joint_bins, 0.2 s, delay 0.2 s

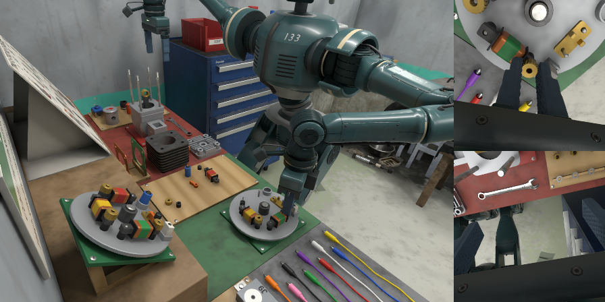R joints -14 120 29 117 -58 87 -142, 356 -322 260, 0 0 -100, 0 -100 0, 110. L joints 88 77 -98 121 -96 82 161, 366 332 59, 0 0 -100, -90 -44 0, 17. Torso joints 351. Base. Camera 805 614 525, -54 -64 -54, -78 62 5

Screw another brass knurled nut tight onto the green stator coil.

128 128 128 128 127 127 128 255 133 128 121 128 128 126 47 0 129 128 128 128
